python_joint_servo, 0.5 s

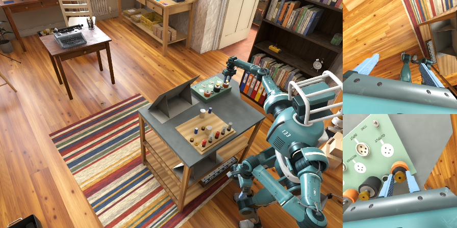R joints 24 92 -39 41 -77 82 -162, 237 -783 112, 1 0 -100, -93 -36 -1, 33. L joints 111 67 -101 123 -78 93 -124, 367 271 208, 0 0 -100, 0 -100 0, 110. Torso joints 356. Base. Camera 770 847 1282, -3 -71 -70, -100 -1 5
right.servo_j([0.425, 1.610, -0.679, 0.715, -1.350, 1.430, -2.832])
right.gripper.move(0.033)
left.servo_j([1.943, 1.165, -1.766, 2.147, -1.369, 1.621, -2.170])
left.gripper.move(0.110)
torso.move(0.356)
base.move(0.000, 0.000, 0.000)

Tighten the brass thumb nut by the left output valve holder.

right.servo_j([0.412, 1.604, -0.655, 0.707, -1.360, 1.438, -1.935])
right.gripper.move(0.018)
